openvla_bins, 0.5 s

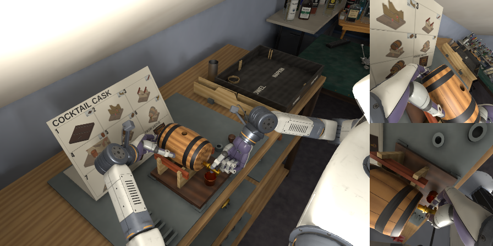R 94 147 938, -78 54 -33, 8 60 80, 3, tips 15 34 124, 16 58 125, 7 45 63, -10 43 56, -22 42 51. L -62 78 963, 88 16 44, 35 39 -85, 96, tips 15 12 123, 21 -106 124, 4 -106 125, -13 -107 122, -28 -104 102. Camera 1653, 0 -75 -66

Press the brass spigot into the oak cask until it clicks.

124 126 131 129 127 127 0 128 128 128 128 128 128 128 128 128 128 128 128 128 128 128 128 128 128 128 128 128 255 128 128 128 128 128 128 128 128 128 128 128 128 128 128 128
